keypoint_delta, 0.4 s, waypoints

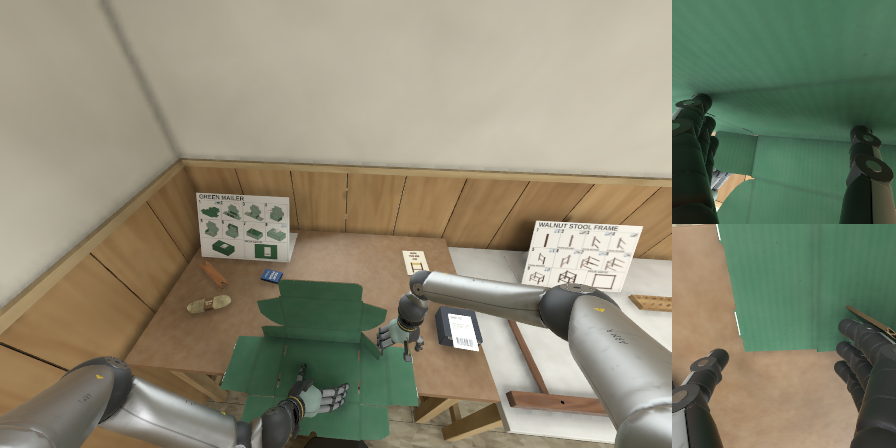R 208 842 304, -1 100 -8, -100 0 7, 105, tips 0 -64 145, 23 58 147, 0 58 147, -23 58 147. L -42 858 209, 41 72 57, -86 9 50, 126, tips 0 76 145, 23 -74 147, 0 -74 147, -23 -74 147. Base. Head 0 43. Camera 1662, 0 68 73, 100 0 0

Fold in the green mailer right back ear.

R454500455489501527515501524t500506500i500492500m500492500r500492500 L495511504514502492497496499t500495501i500502501 B500500500
